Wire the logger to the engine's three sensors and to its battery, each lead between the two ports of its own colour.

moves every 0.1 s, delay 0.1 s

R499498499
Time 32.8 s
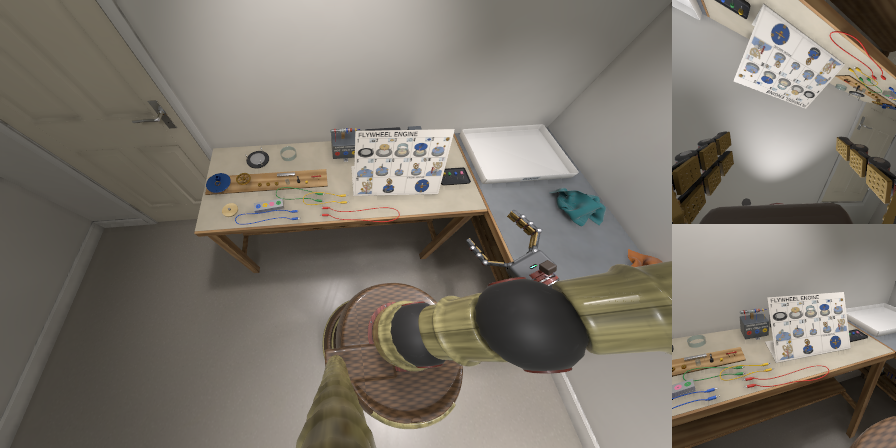C563 R621657327456507590419541457132e615554260

B503499500
B511497500
B522494500
B532491500
B539489500
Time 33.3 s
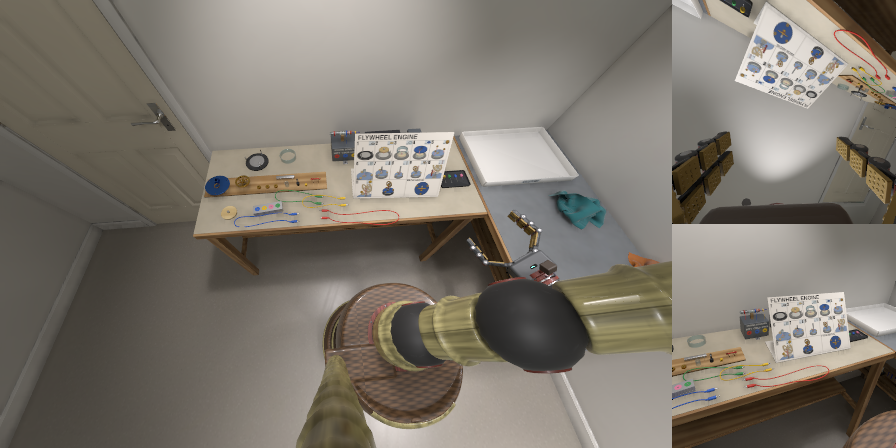C563 R622656328456506590419541458132e615554262

B544487500
B545487501
B542488501
B536490500
B528492500
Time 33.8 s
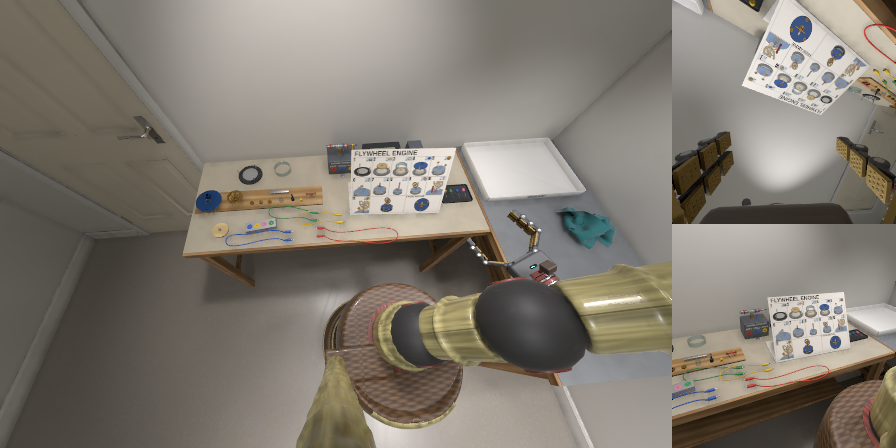C563 R621657326456507589419540457132e614554259

B517495500
hold
hold
hold
hold
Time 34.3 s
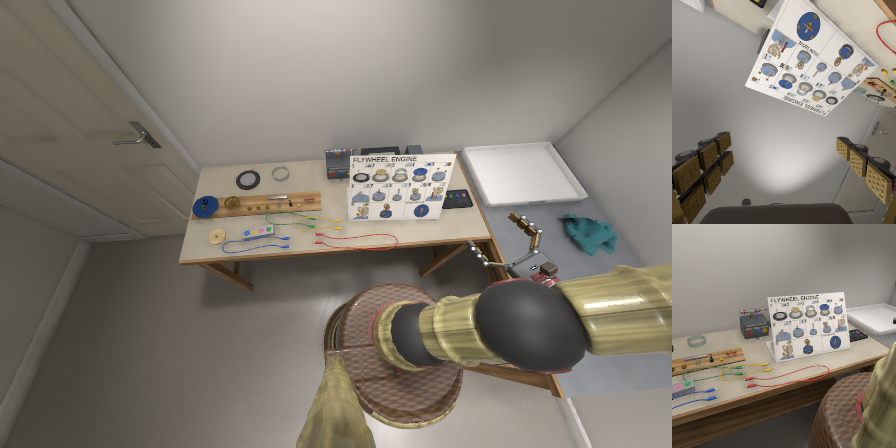C563 R621656326456506590419541457132e614554260

hold
R499491502499500500460
R497483502497499499460
R489484512487496495460
R482491524475493490500
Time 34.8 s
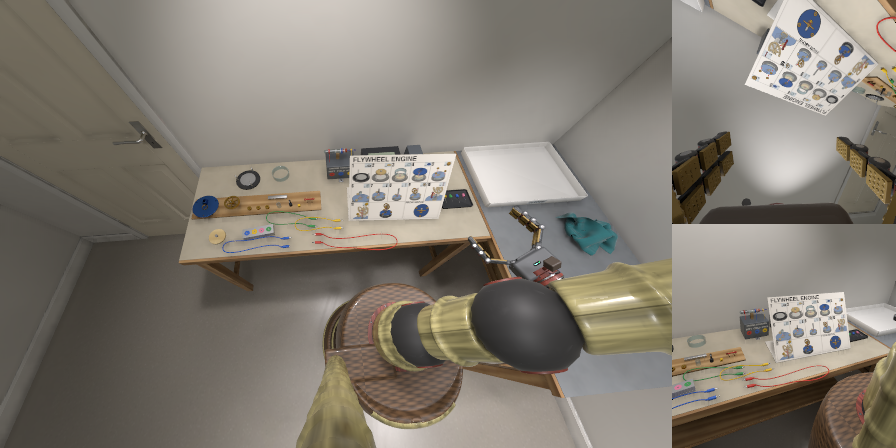C563 R620653329454514588421539452130e606548262

R478496531466491484460
R480498531463493479460
R483499528467496474460
R485498524473499470460
R487498522478499470460
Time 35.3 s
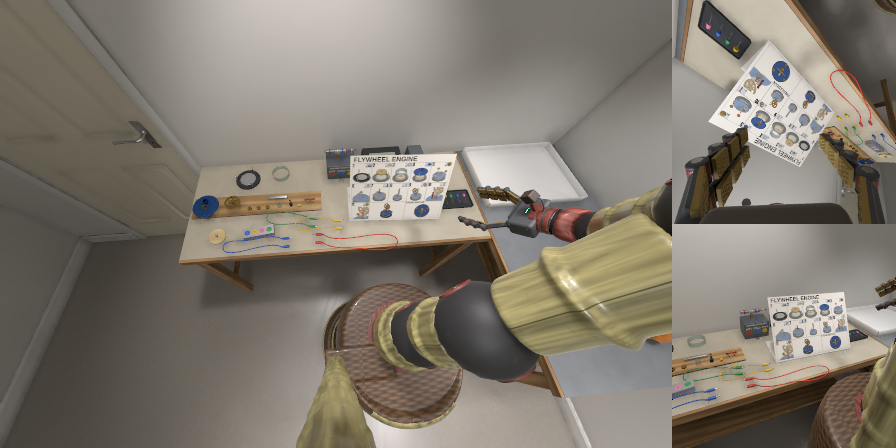C563 R611653344465576555440527425091e569530264

R487497521481499472500
R488498522483499474500
R483498529484496477500
R477498539482492481500
R472498548481488487500
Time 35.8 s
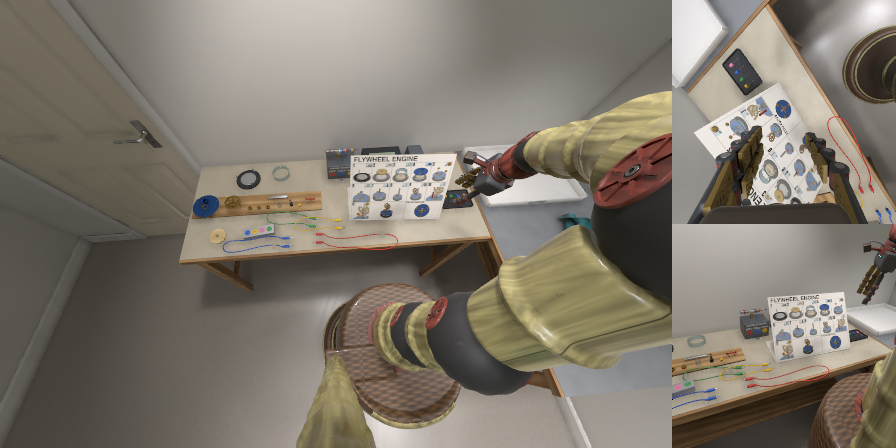C563 R603652360502597524458523412057e558527267

R469499552481485497500
R467500553481484504500
R466500553480484506500
R467499550480486505500
R471499544479488504500
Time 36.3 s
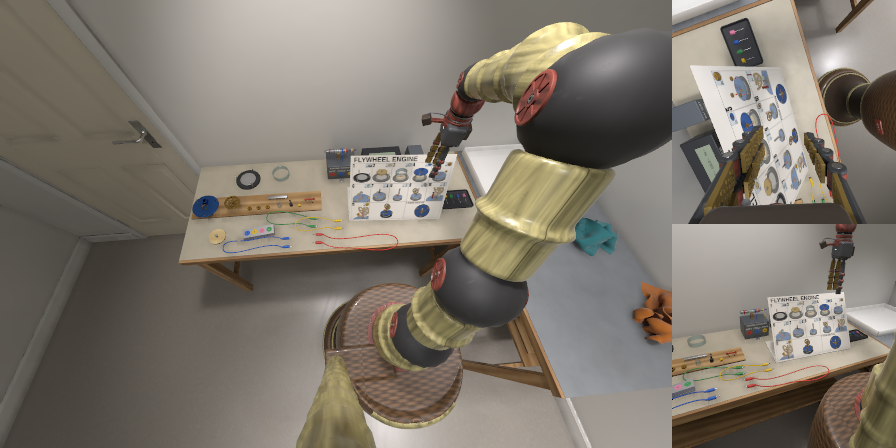C563 R586652388500599488485488402057e563539303

R474499539479490504500
R476500535480491503500
R478500533482492502500
R480501531485494502500
R483503527489496502500
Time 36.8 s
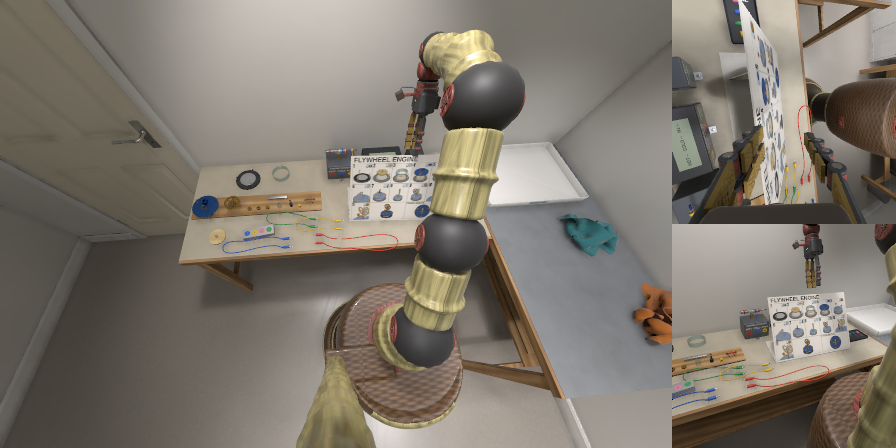C563 R574652407501589455500455411057e560565335

R488506519493497501500
R494509508
R499509500
R501504497
R501501498
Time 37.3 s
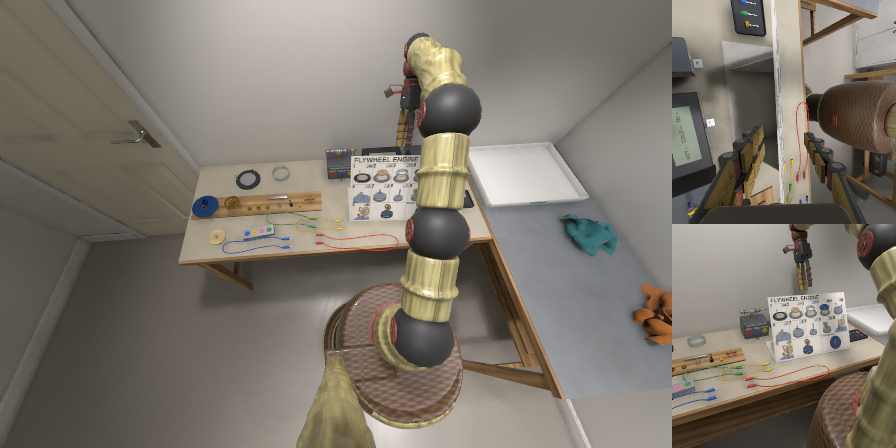C563 R571657413502586450502449414057e559575344

hold
hold
R501510496500501500483
R503520493500501500467
R503525490
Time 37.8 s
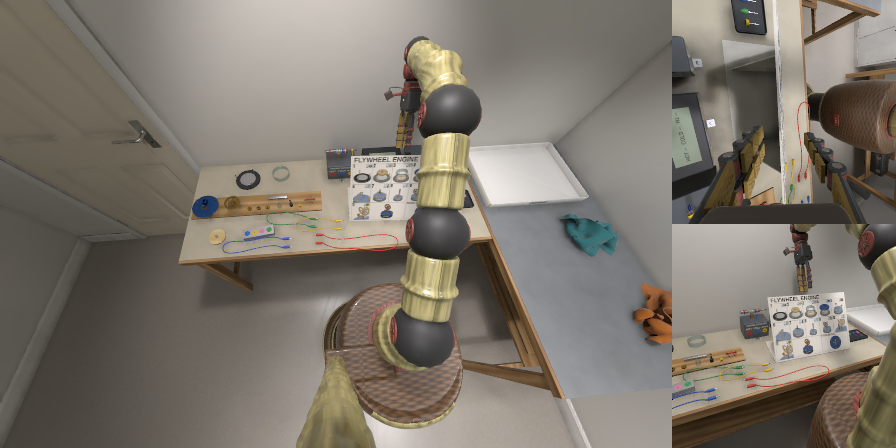C563 R571662412501586449502449414057e560576344

R501522491501500500460
R500516492
R500510493
hold
R500500498500500500463
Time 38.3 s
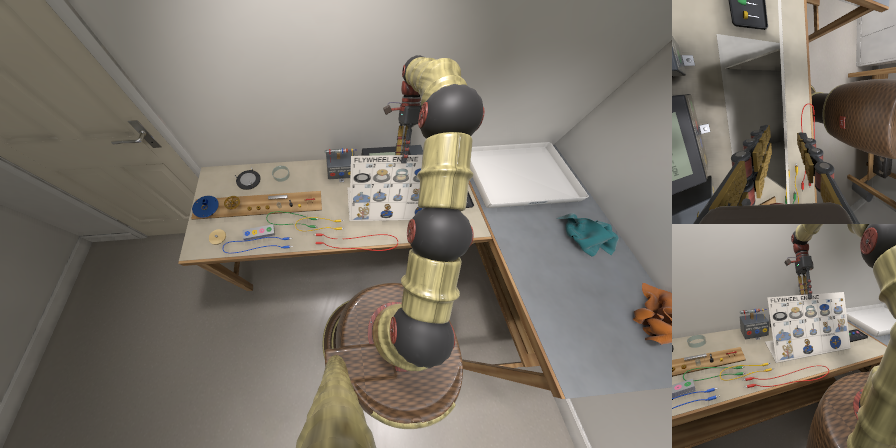C563 R572670409501587450502450413028e560575343

hold
hold
hold
hold
hold
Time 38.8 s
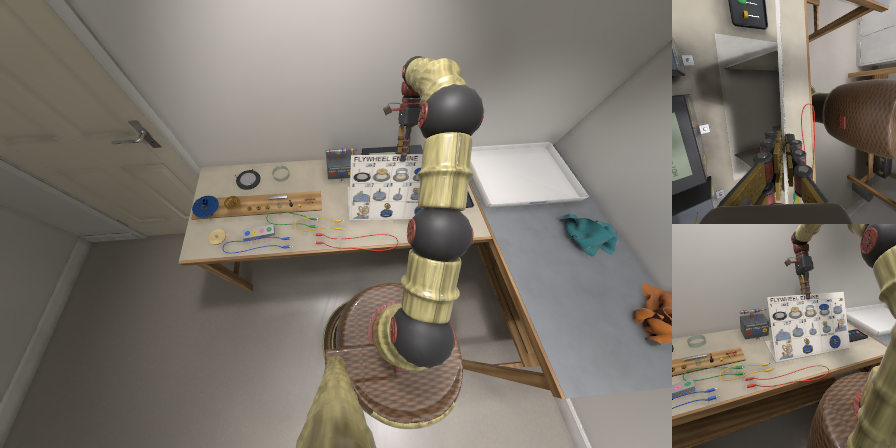C563 R572670409501586450502450414003e560575343

hold
hold
R500498497
R500498494
R500498491500499500500
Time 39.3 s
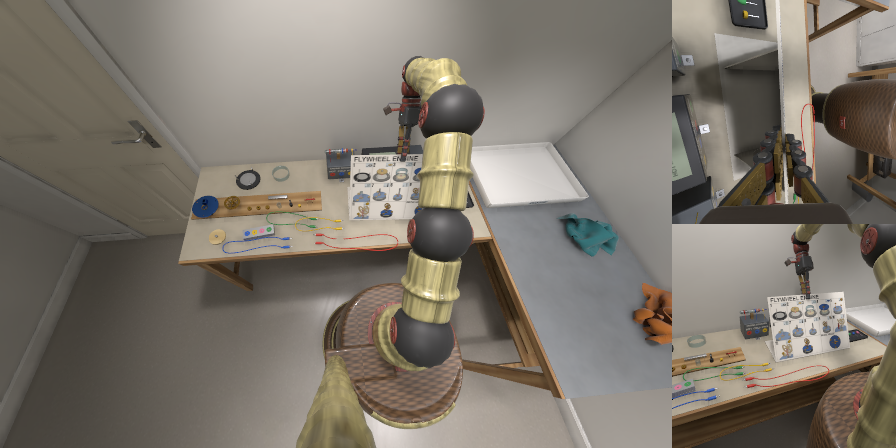C563 R572670408501587450502450413002e560574343

R501499487500498500500
R501498486500498500500
R501498485500498500500
R501498486500498500500
R501498487500498500500
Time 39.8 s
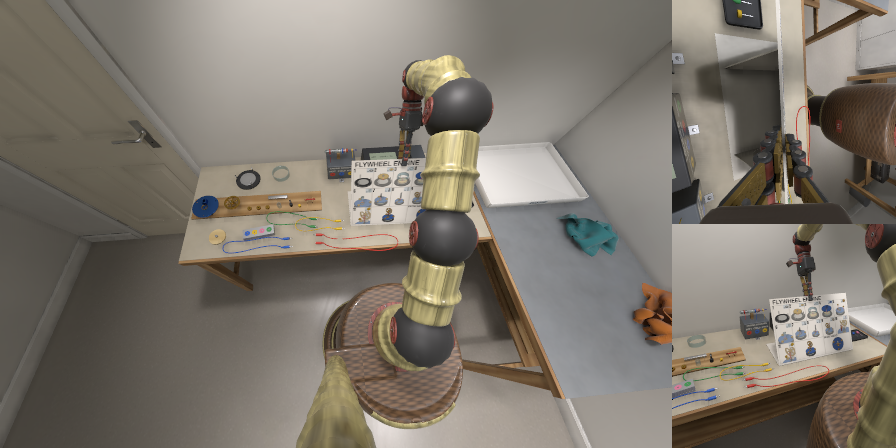C563 R572670402503587450505450414002e559569339

R501498489
R501498494500499500500
R501499498500500500520
hold
hold
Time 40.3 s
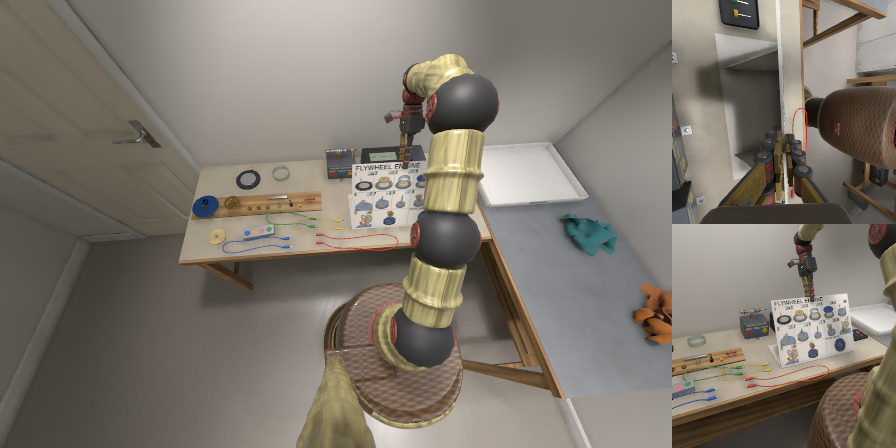C563 R573670400504586450506450414002e559567337

hold
hold
hold
hold
hold
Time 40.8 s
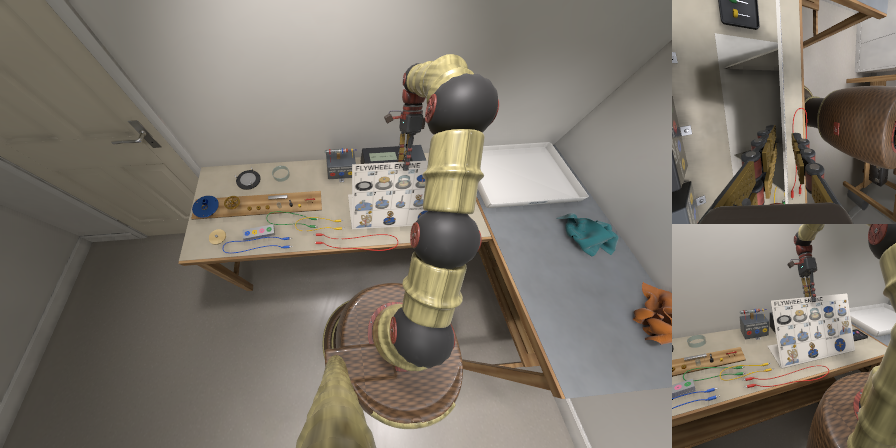C563 R572670400504586450506450414026e559567337

R500497499500500500508
R499492502
R499486505
R499478508
R499472509
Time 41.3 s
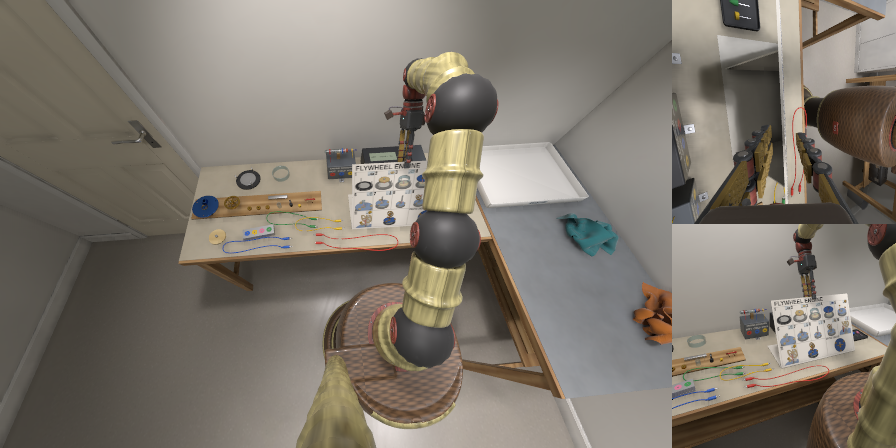C563 R572665402504586450506450414034e559567338

R499470508
R500474504
R500484501
hold
hold
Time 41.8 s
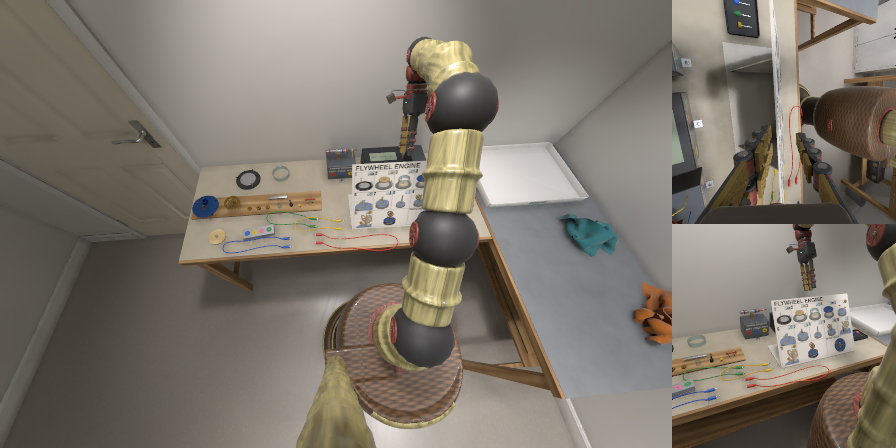C563 R572655405504587450506450414034e559567337

hold
hold
hold
R500497497
R500497497
R500497497
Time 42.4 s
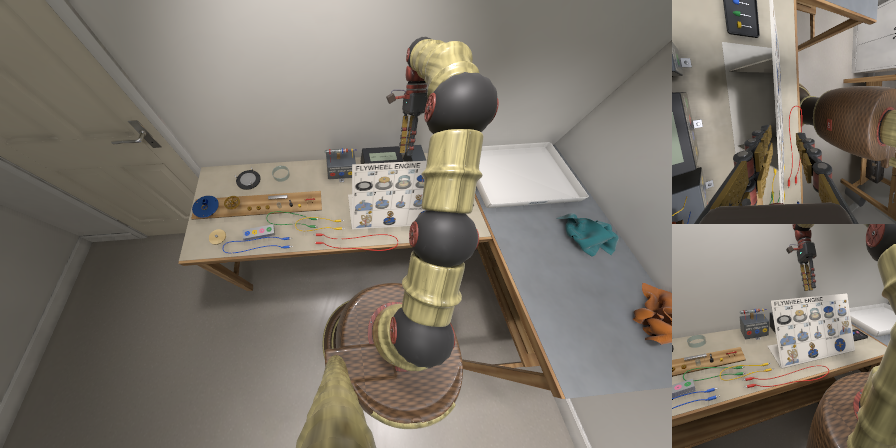C563 R572655405504586450506450414034e559566337

hold
hold
R491499494502499500492
R480499488505499499500
R465497481510499498500
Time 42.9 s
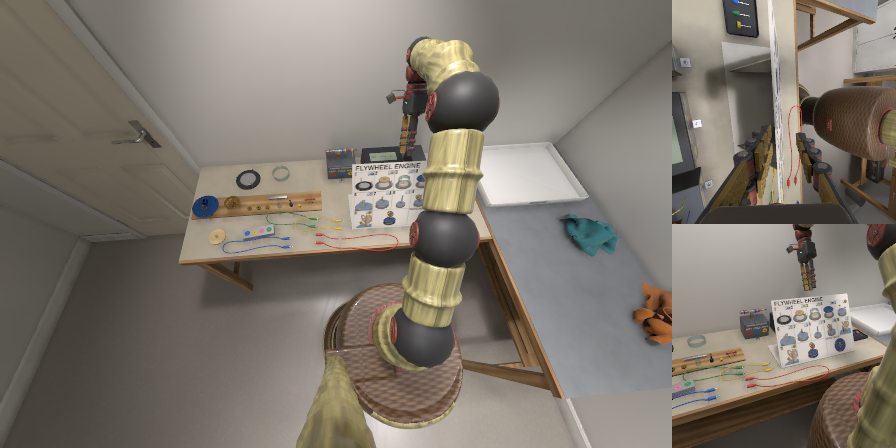C563 R569655403504587451507451413034e556562333

R454497475515500498500
R445497471520500500500
R442498470522500502500
R441498470522500504500
R443500470521500505500
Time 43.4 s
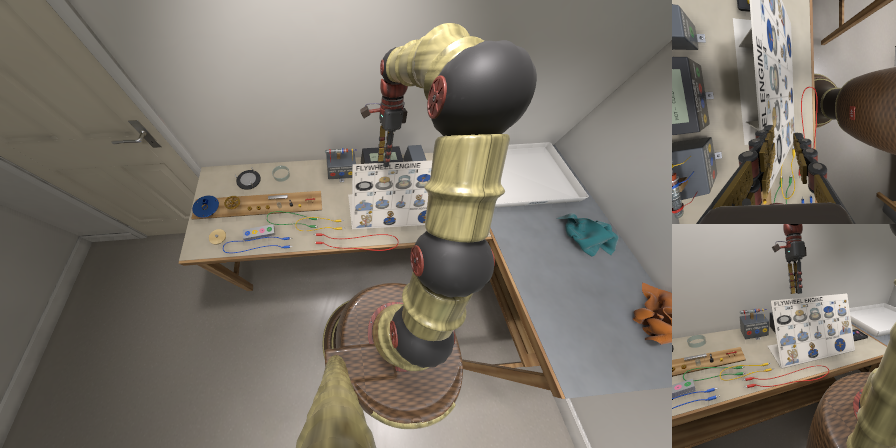C563 R544655391506598481507480402026e546540305

R444505471518500506500
R447511473516500506500
R452519476517500507500
R457527478520500508500e494492473
R465536481519500509500e493498487
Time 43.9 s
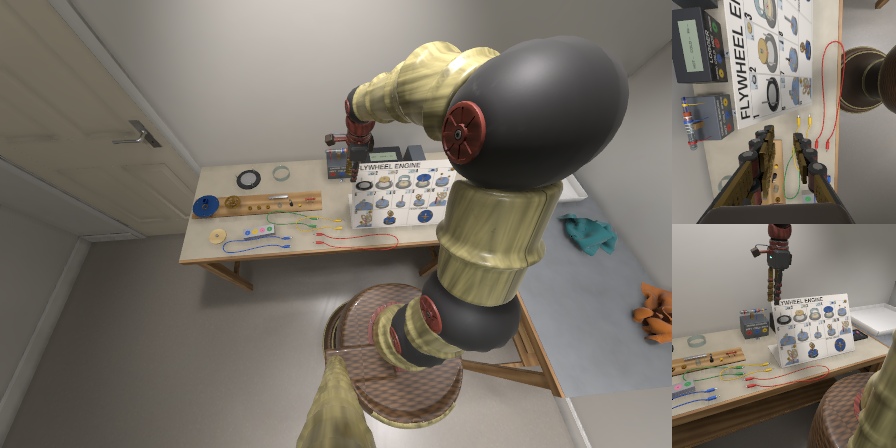C563 R516662378497599514508515401026e542532283

R472544485515499508500e490506506
R481555490506499505500e483516529
R488562494497500501500e478523546
R494565497490500498500e475531557
R498564498487500495500e475536559
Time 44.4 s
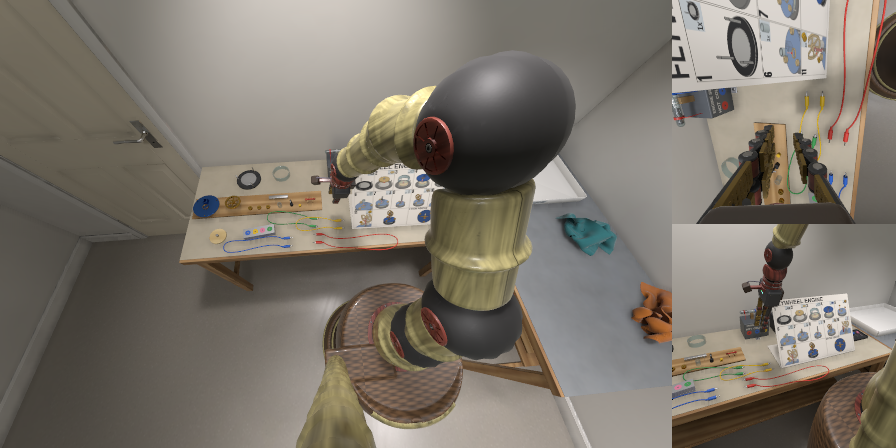C563 R504689372490596527507527404026e533540298

R501559497485500494500e476539557
R502552496485500494500e479540552
R502542498488500496500e483536542
R502533498492500497500e487531532
R501523498e491522521
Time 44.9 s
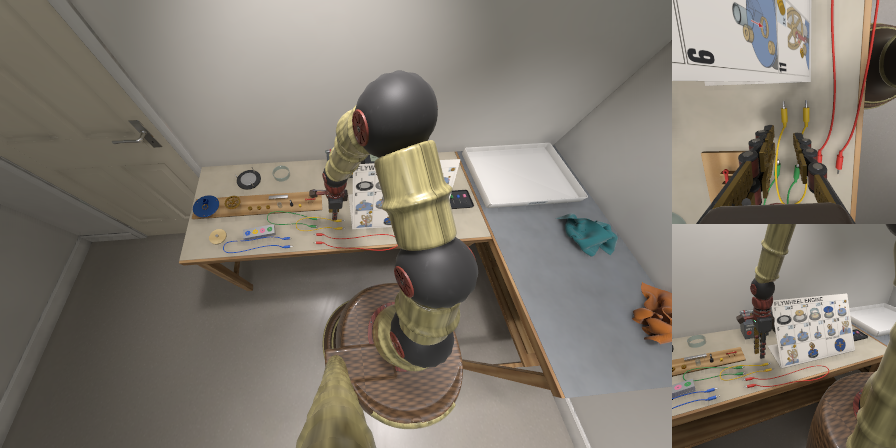C563 R504717370499600502508502400026e524558320

R501515498499500500500e494515514
R501506499e497509508
Re498506505
hold
hold
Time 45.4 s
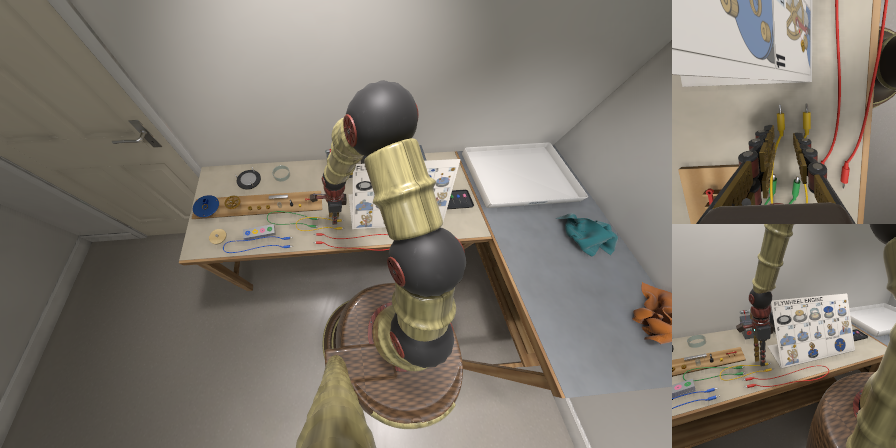C563 R504723370500600500508500400026e523561323

hold
hold
R502499500
hold
hold
R501498500
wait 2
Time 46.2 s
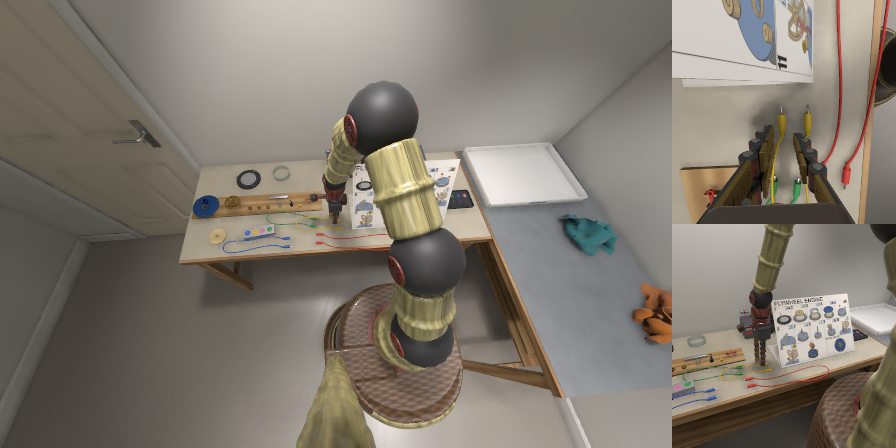C563 R504723371500600500508500400026e523561323

R502500499
R503503500
R504504500
R504504501
R503503501500499500500
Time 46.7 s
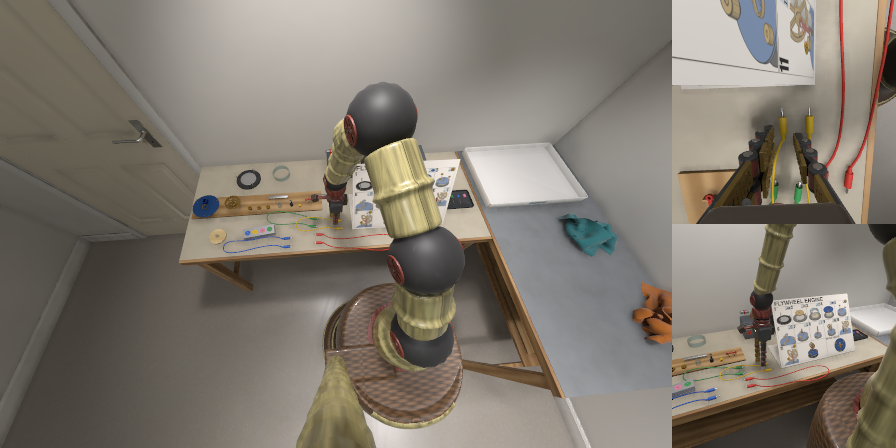C563 R505725371500600500508500400026e523563325

R503503500
R503503500
R502504500
R501504500
R501504499
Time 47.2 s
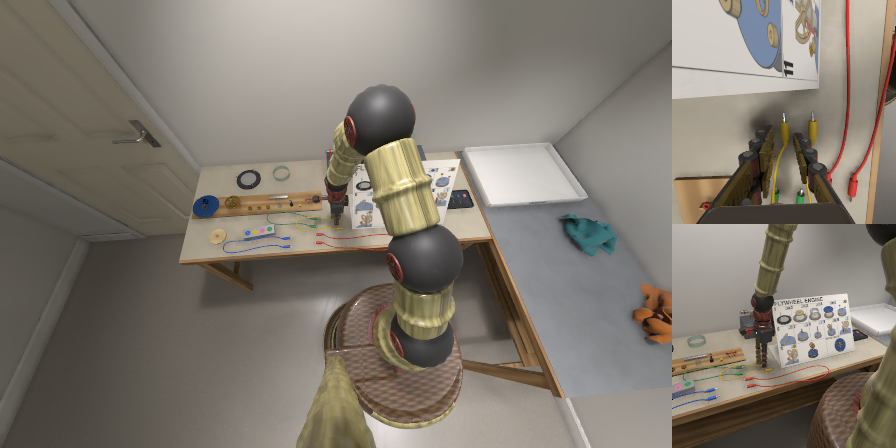C563 R506728372500600499509499400026e523565327

R501503499
R501503499
R501504499
R501498499
hold
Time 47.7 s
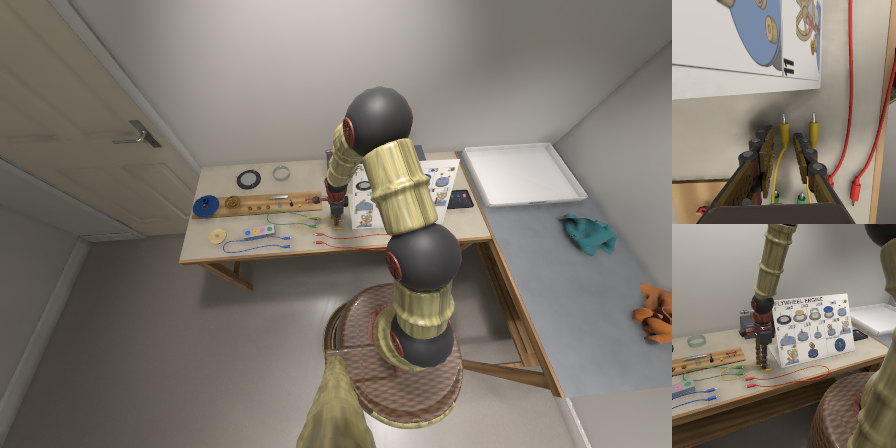C563 R506729372500600499509499400026e522566328

hold
hold
hold
hold
R501498499500500500474
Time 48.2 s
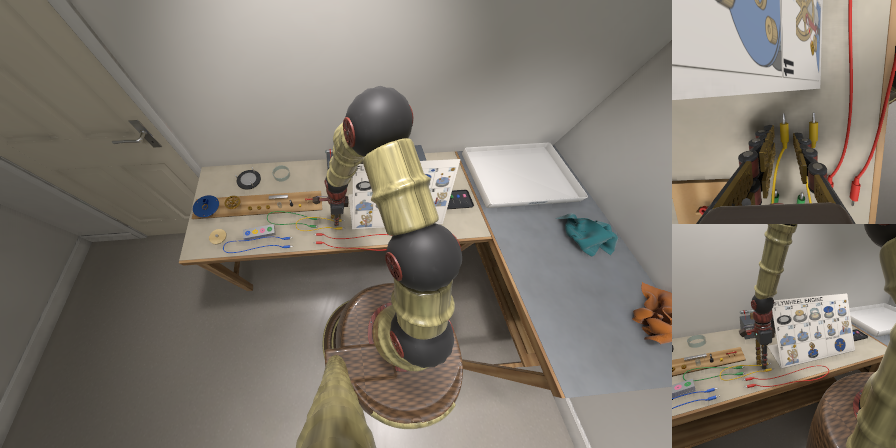C563 R506729371500600499509499400026e523565327

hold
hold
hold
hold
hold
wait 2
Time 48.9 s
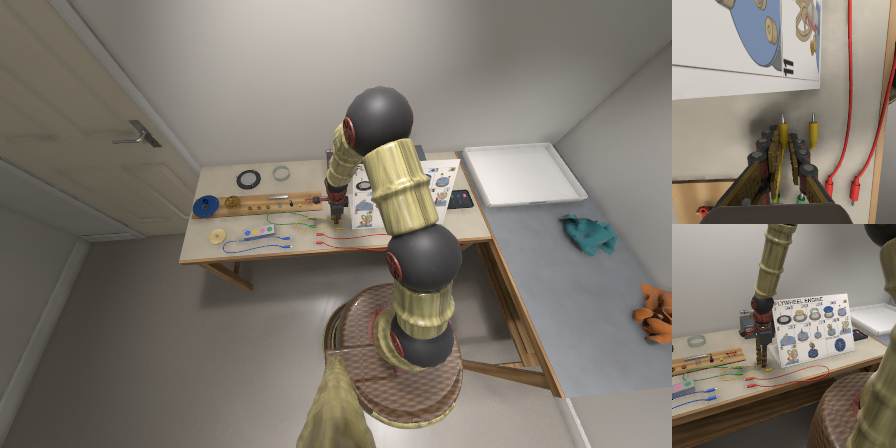C563 R506729371500600499509499400011e523565327

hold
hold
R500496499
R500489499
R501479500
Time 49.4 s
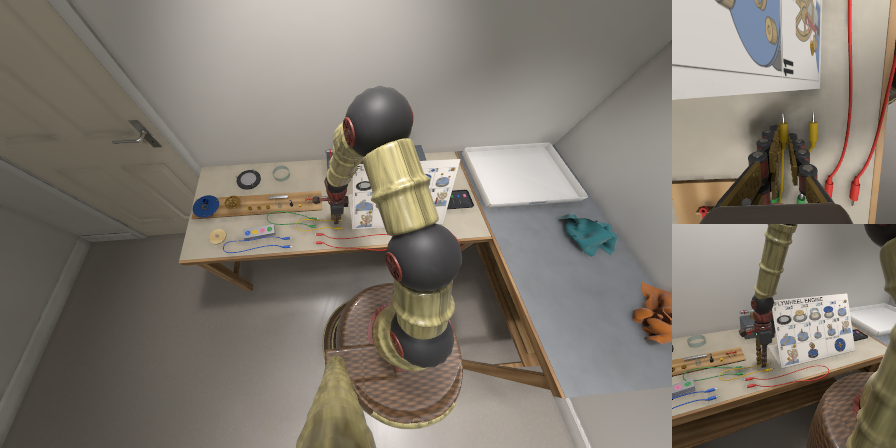C563 R506729371500600499509499400010e523564326

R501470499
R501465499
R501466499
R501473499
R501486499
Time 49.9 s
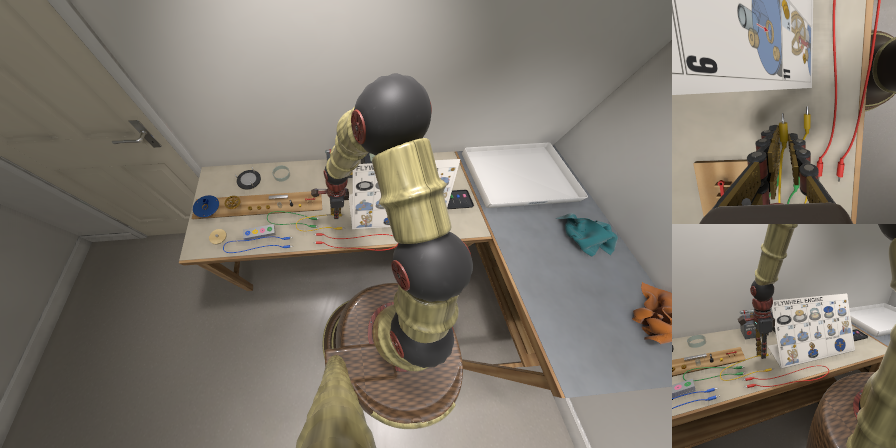C563 R506713372500600500509500400011e526555318

hold
hold
hold
hold
R500498509
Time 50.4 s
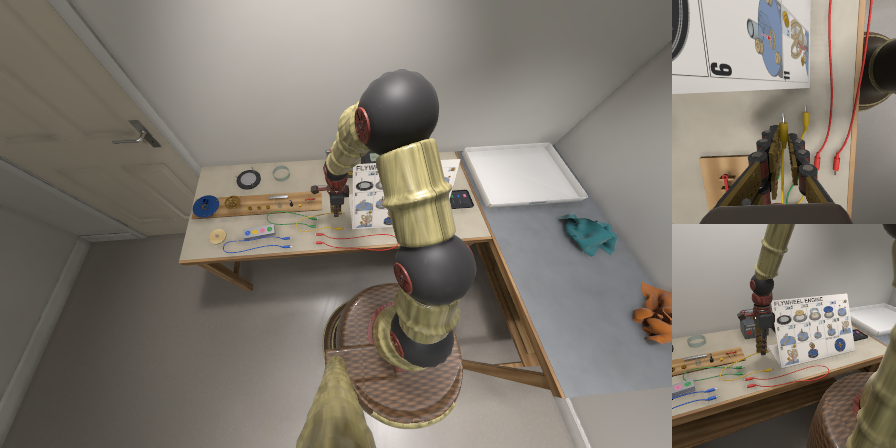C563 R506712372500600499509499400010e526554317

R499498521501499500500
R497498539500494500500
R496498551500487500500
R498498559501481500500
R502498560501477500500
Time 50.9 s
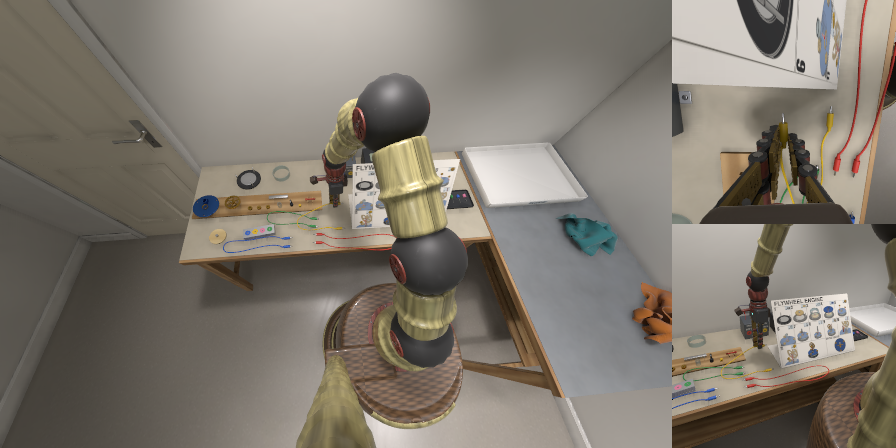C563 R505712390500600499521499402010e526562327

R508499554501476500500
R516500547502477500500
R526503537502479501500
R536505530501480500500
R547508521501481500500
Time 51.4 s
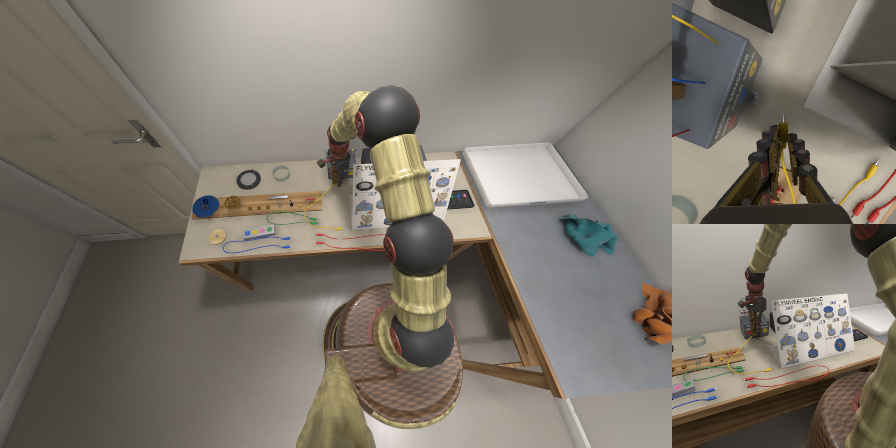C563 R513713414500600499558499419010e532573338

R554509516501479500500
R554509511501472500500
R548508509501465499500
R538507506501462499500
R530505504501463499500
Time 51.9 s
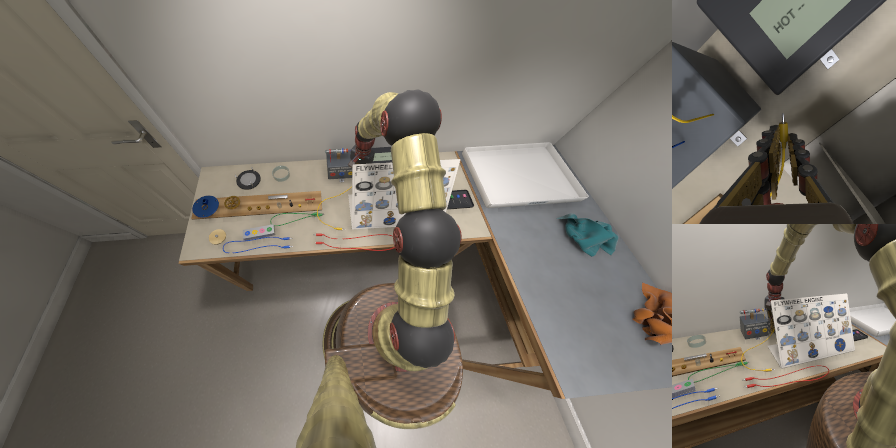C563 R537719422499600500590500457010e544578343

R523504503501467499500
R518502503500473499500
R512502501500480499500
R509500501500487499500
hold
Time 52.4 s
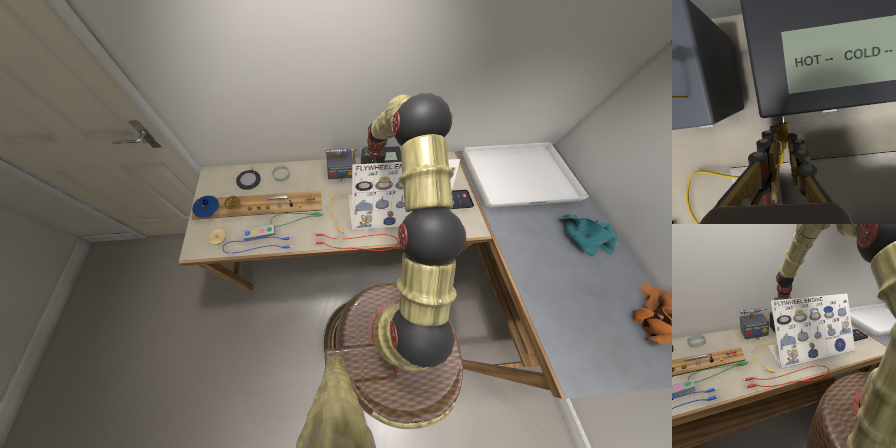C563 R547721423500600500600500505010e548580345

R502498499500498500500
hold
hold
R500498499
hold
hold
R500498499
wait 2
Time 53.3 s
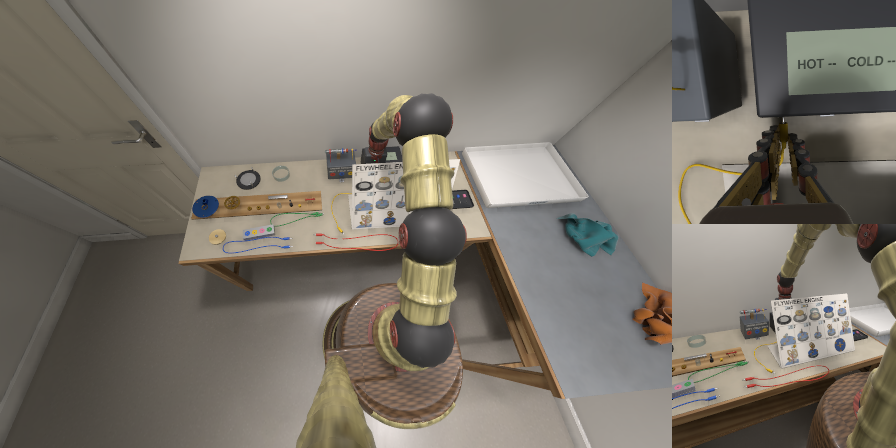C563 R548721424500600500600500509010e549580345

hold
R502498499
R504498500
R504498501
R502498502
R500498503
R499498504
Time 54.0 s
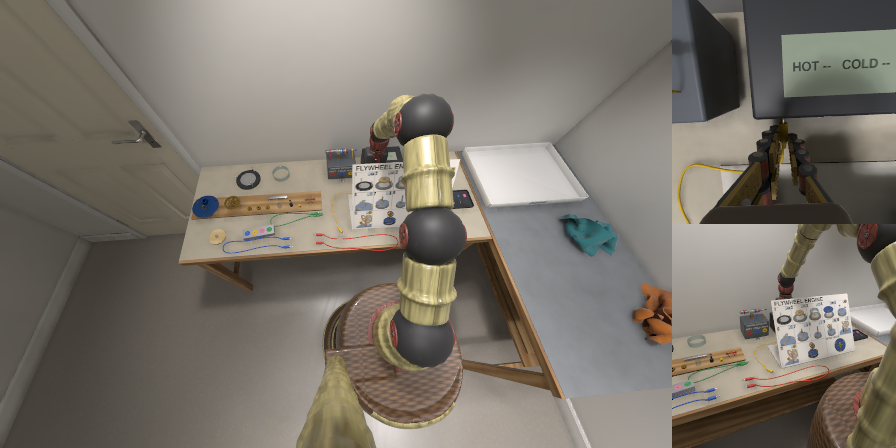C563 R549721425500600500600500509010e549581345

R499498504
R500498504
R500498503501499500500
hold
hold
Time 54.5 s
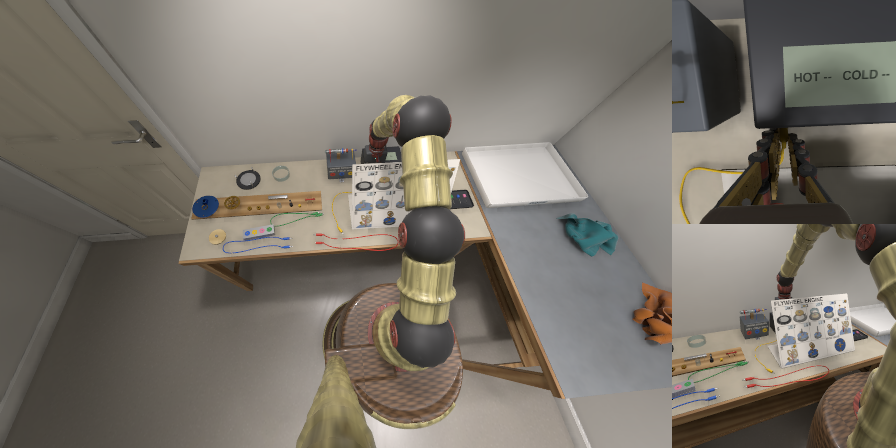C563 R548721427501600500600499509010e549582346

R500498500
hold
R500498502
R500498504
R500497505
R499497505
R499496507
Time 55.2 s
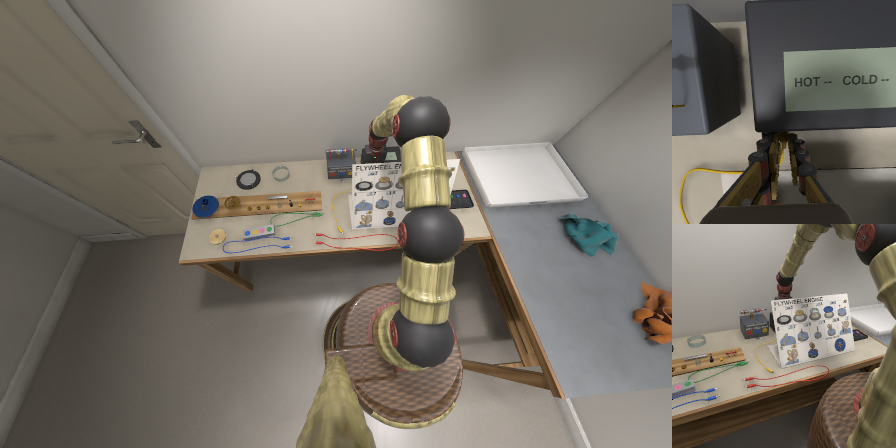C563 R548721428501600499600499509010e549583347

R499495508
R499495509
R499494509
R499494510502500501500
R499493511
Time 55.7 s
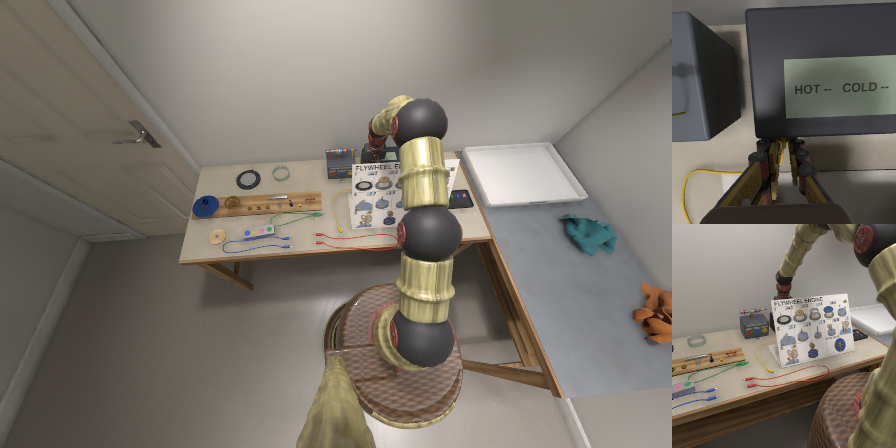C563 R548721430501600498600499509010e548585349

R499493512
hold
hold
R499496506
R500498501
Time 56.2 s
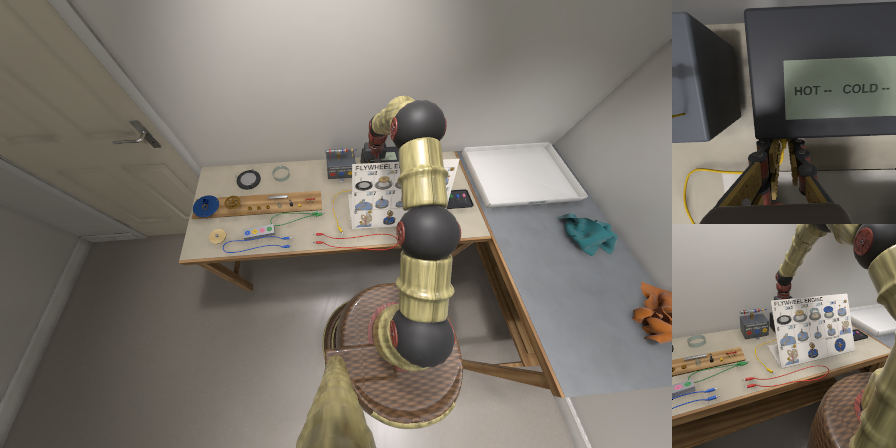C563 R548721430500600497600500509010e549586350

R500498498
R500498496
hold
hold
R500498498
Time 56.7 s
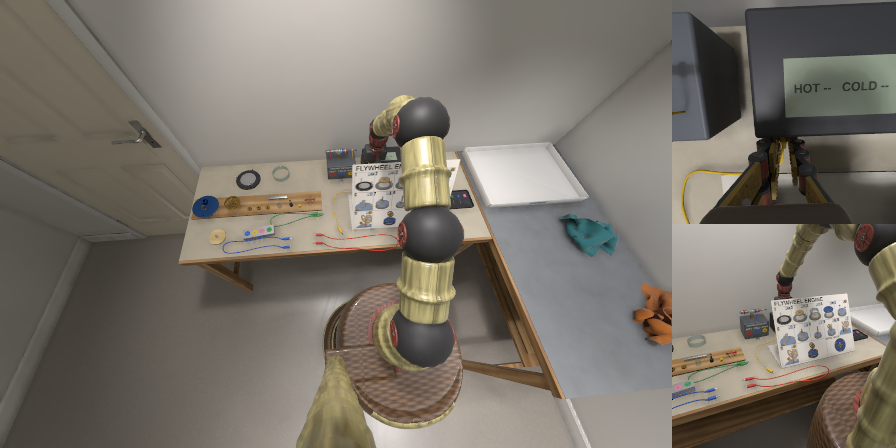C563 R548721428500600500600500509010e549583346

R500498499500500500516
R500497500
hold
hold
hold
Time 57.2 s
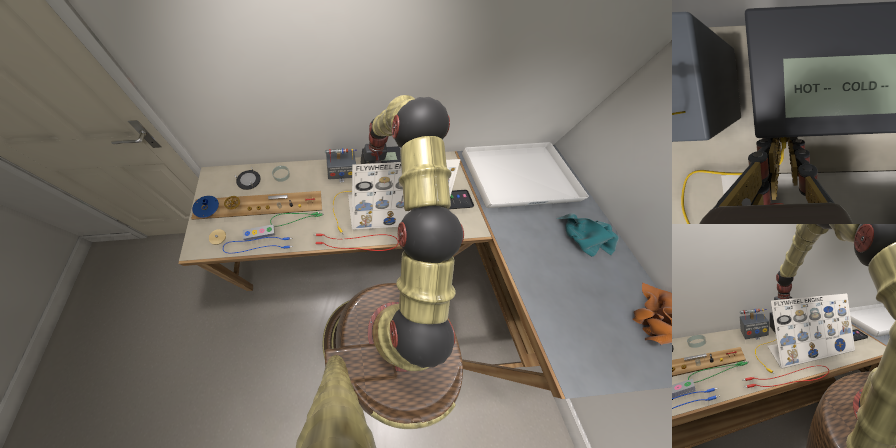C563 R548721429500600500600500509011e549583347

hold
hold
hold
R501497499
R500488498
